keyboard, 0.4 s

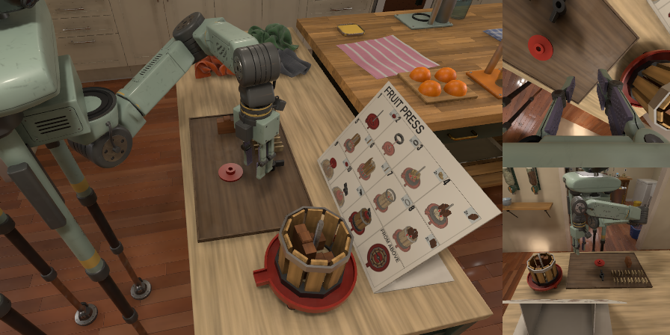R 13 531 539, 1 100 0, 73 -1 -68, 38. Base. Camera 702, 0 71 70, 100 0 0

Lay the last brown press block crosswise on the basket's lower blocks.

> a30 f22 w101 q17
